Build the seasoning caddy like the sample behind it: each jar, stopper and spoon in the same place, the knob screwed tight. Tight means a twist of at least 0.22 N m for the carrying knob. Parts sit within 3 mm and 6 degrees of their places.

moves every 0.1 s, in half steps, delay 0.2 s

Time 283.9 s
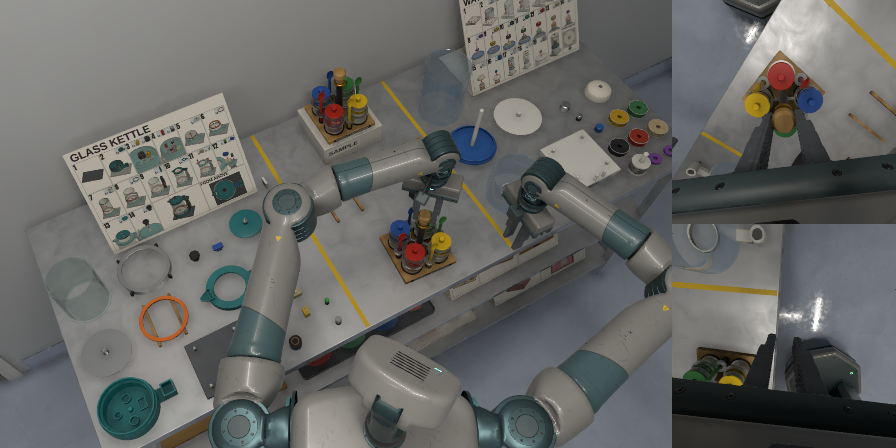C559 R612840442500600501542501409026e669778378 L559833455500600501404499529033e481772420

L499498494498548501500
L499498494498564501500
L500498496500570500500
L501498497500572500500
L501498497500570500500
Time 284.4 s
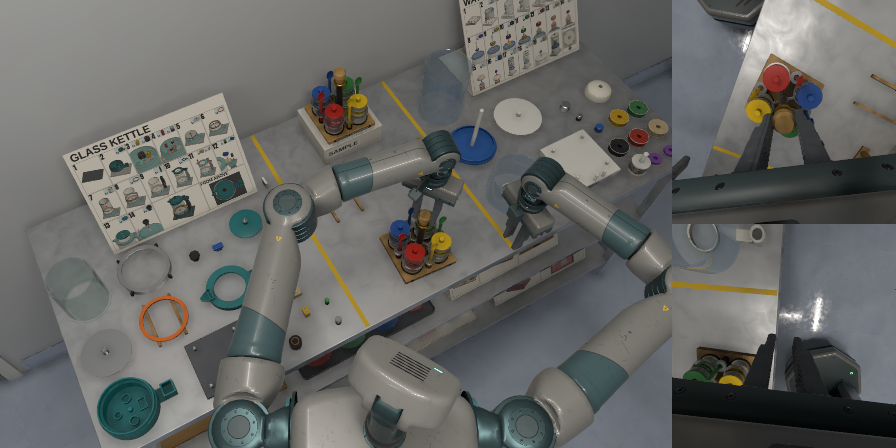C559 R612840442500600501542501409026e669778378 L559833455499600500416499555033e481773420

L501498497500552500500
hold
hold
hold
hold
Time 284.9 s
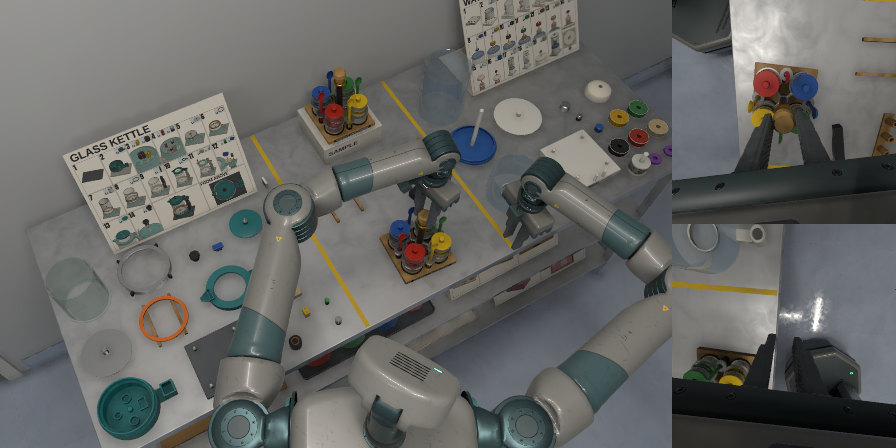C559 R612840442500600501542501409026e669778378 L559833455499600500437499578033e482773420

L500498496500502500514
L500498496500502500513
hold
hold
L497494499
L497480499
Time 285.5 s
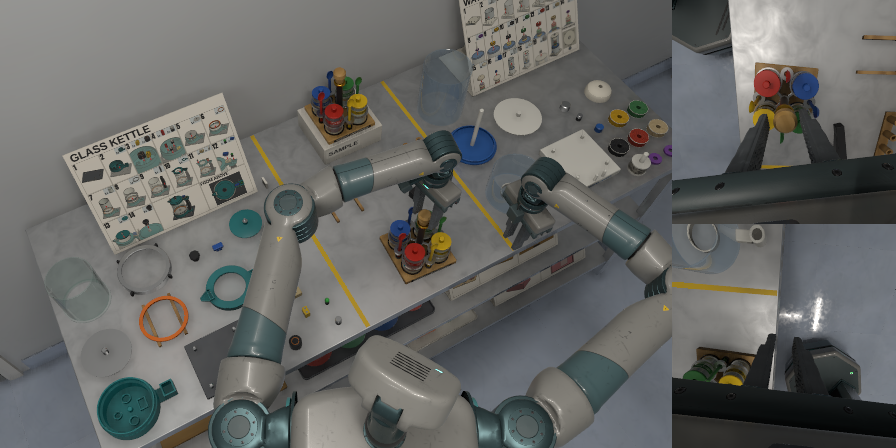C559 R613840442500600501542501409026e669778378 L559833454499600500438499579046e482773420

L495460496
L486440488
L469430479
L438434467
L411444455
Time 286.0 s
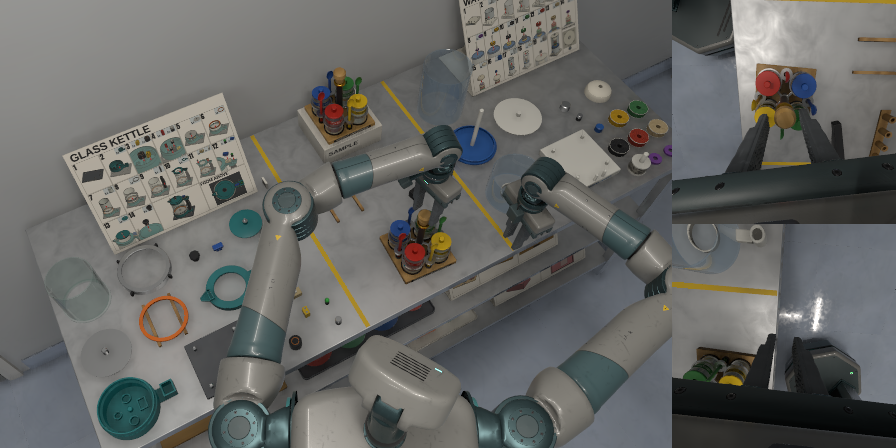C559 R612840442500600501542501409026e669778378 L558825453499600501438499579046e480768420

L390458447499500498500
L379468444
L377478445
L383482448
L402488456
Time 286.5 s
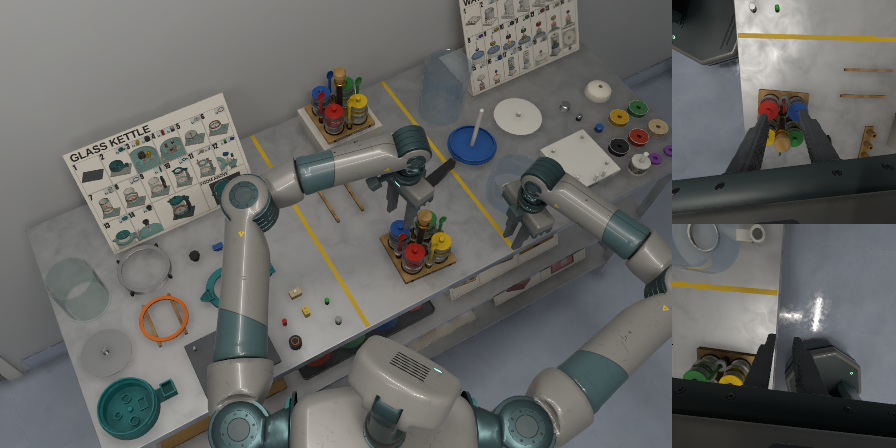C559 R612840442500600501542501409026e669778378 L535816443500600501438499579046e456765420

L426492465
L454496476
hold
hold
hold
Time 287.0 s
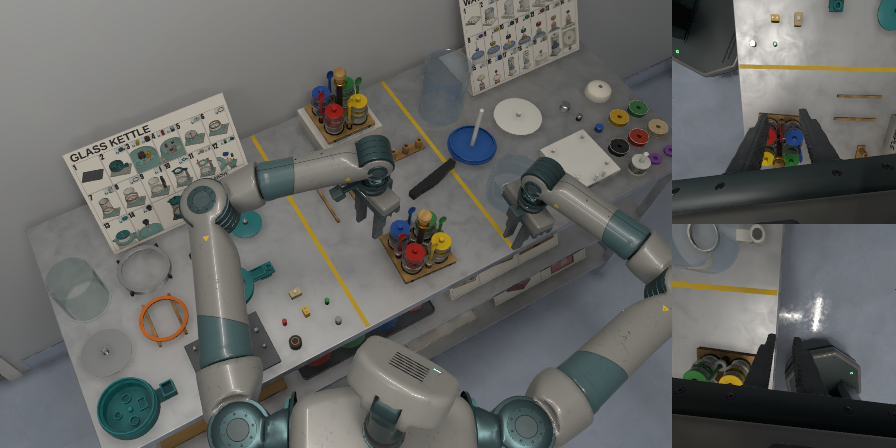C559 R612840442500600501542501409026e669778378 L523815438500600501438500579046e442765418

hold
hold
hold
hold
hold
